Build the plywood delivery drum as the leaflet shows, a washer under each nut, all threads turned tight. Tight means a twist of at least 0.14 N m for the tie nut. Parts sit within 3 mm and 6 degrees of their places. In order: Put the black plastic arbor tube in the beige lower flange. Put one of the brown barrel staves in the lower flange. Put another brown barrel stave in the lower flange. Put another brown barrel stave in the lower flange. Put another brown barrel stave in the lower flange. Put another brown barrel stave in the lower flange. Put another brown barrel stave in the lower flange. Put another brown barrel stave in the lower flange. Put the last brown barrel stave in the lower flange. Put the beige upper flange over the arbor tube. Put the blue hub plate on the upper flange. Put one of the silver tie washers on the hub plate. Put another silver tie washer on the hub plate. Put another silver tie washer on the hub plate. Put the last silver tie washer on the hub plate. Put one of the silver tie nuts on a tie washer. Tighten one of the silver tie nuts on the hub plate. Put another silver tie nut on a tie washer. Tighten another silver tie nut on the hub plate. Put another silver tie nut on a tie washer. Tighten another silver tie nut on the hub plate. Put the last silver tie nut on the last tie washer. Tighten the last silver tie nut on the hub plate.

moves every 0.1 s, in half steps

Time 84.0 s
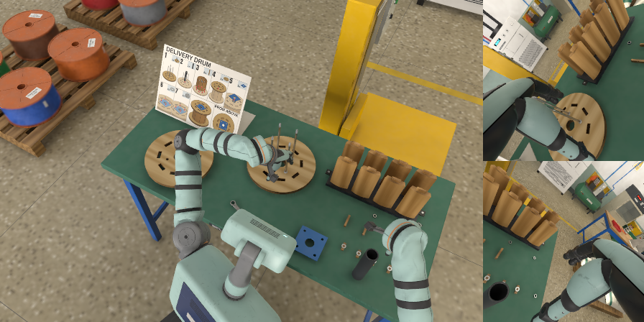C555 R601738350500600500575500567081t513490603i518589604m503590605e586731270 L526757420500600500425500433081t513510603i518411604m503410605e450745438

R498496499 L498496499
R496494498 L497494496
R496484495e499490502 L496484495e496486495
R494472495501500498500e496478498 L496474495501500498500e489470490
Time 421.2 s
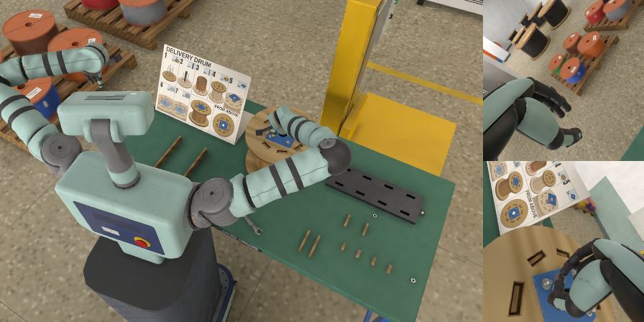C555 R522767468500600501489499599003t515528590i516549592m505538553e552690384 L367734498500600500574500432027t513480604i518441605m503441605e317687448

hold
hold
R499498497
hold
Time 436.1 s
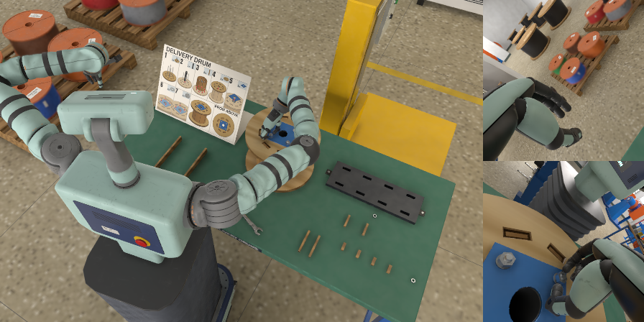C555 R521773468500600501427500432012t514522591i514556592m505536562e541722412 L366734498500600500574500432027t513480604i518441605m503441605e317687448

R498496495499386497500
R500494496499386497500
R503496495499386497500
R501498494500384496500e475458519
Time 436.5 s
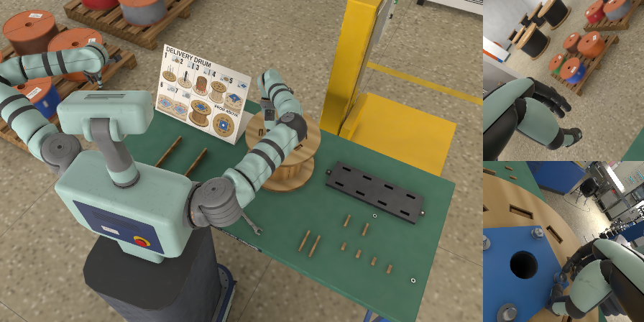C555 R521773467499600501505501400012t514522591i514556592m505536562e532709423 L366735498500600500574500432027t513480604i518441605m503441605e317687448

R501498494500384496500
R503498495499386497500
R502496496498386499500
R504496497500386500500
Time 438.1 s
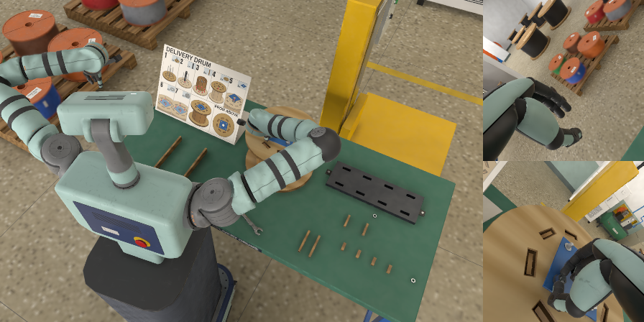C555 R522773467501600500561500579004t514527591i515550592m505536563e549694397 L366734498500600500574500432027t513480604i518441605m503441605e317687448

R499498497502594501500t503518489i504483488m500500497
R496498498502606501500
R496498498500610500500t502518490i504483489m500500497
R496498498500610500500t502517491i504484490
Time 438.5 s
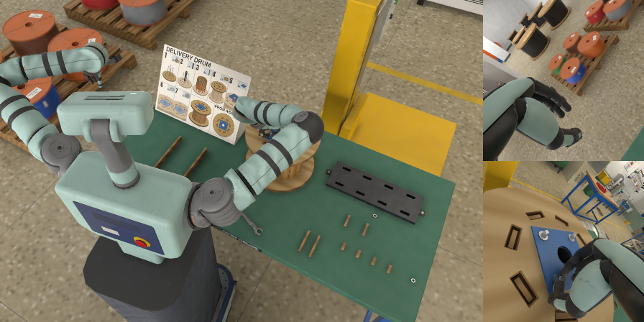C555 R522773467500600500600500505003t515527590i515549592m505537559e540695411 L366734498500600500573500432027t513480604i518441605m503441605e317687448

R497498501500610500500t502515492i503485491m500500497
R497500501500610500500t502513493i503487492
R497500501501610498500t501510495i502489494m500500497
R497500501500610500500t501508496i502491495
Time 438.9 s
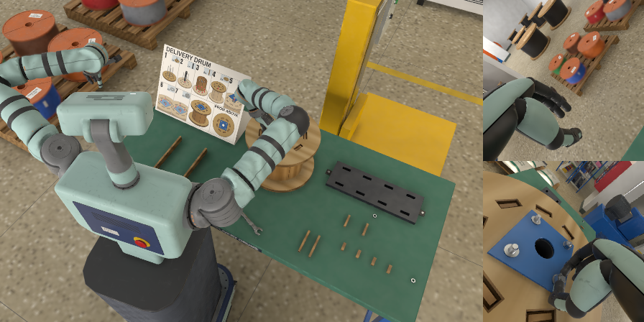C555 R521773467500600500571500429003t514528590i515549592m505537556e532700421 L366734498500600501574500432027t513480604i518441605m503441605e317687448

R497500501500608500500t501507497m500500498
R499500502500608500500t501506497i502492496m500500498e495544511
R499500502500610500500m500501498
R499500502500610500500
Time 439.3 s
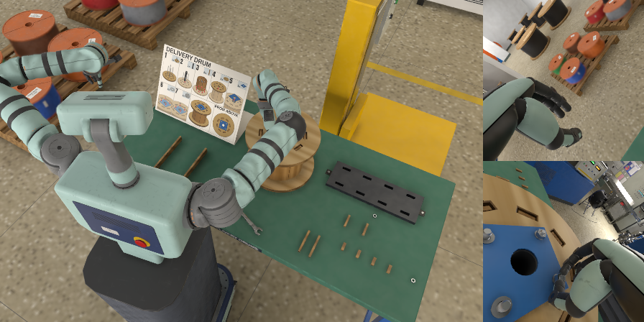C555 R521773467500600500496500400003t515528590i516549592m505537553e531708423 L366734498500600500573500432027t513480604i518441605m503441605e317687448

R499500502502610501500t501505498
R502500501502610501500e540560462
R502500501500608500500
R501498498499610502500
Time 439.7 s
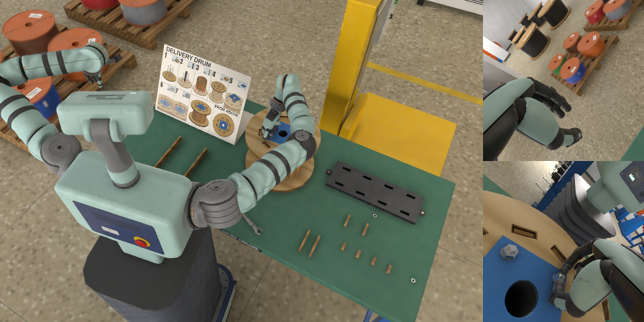C555 R521773468501600500424501435003t515528590i517549592m505538553e539720415 L366734498500600500574500432027t513480604i518441605m503441605e317687448

R501498498501610503500
R503498499501610503500
R503498499501610503500e533570418
R503498499501610503500
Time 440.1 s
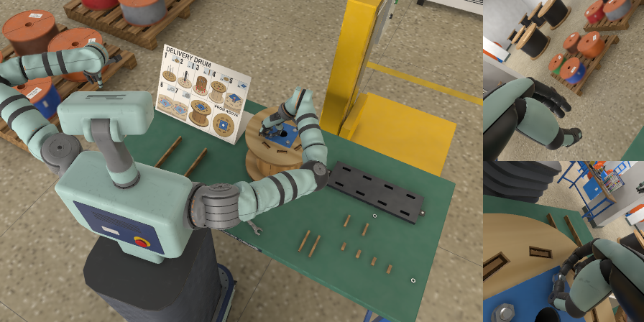C555 R521773468501600500400501503003t515528590i517548592m505538553e548734398 L366734498500600500574500432027t513480604i518441605m503441605e317687448

R504498497501612503500t501505498i500494496
R504498497501612503500e509554426
R502498496501610503500
R502496496502610501500t501506498
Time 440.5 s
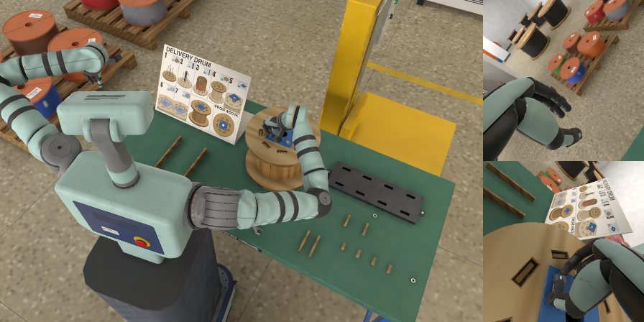C555 R522773468501600499444501583003t515527590i515548591m505538553e550745382 L366734498500600500574500432027t513480604i518441605m503441605e317687448

R501496498504586502500t501503499i501496498
R499494497504542502500t500501500i500499500
Rt500499500i500501500
Rt500498500i500501499
Rt500498499i500502499
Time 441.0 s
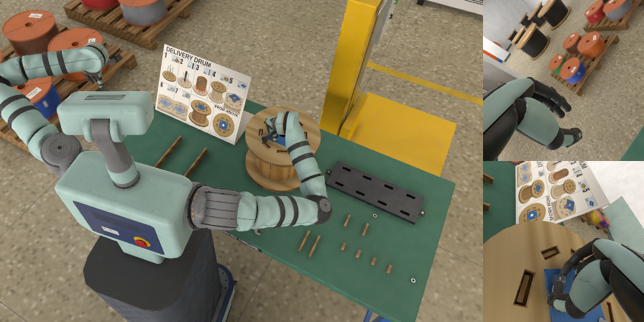C555 R522773468500600500470500595006t515525590i515550592m505538553e550748378 L366734498500600500574500432027t513480604i518441605m503441605e317687448

Rt500497500i500503500
Rt499495500i499506500m500499503
Rt499497500m500500505
R501498498500496500500t500499500m500500505
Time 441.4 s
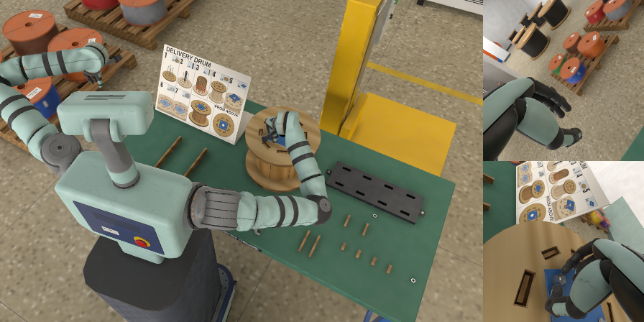C555 R522773468500600500469500595012t514521590i515555591m505537556e550748378 L366734498500600500574500432027t513480604i518441605m503441605e317687448

R501498498500482500500m500500505
R499498497500460500500t500501501m500500504
R498498499498426499500m500499504
R498498499498400499500
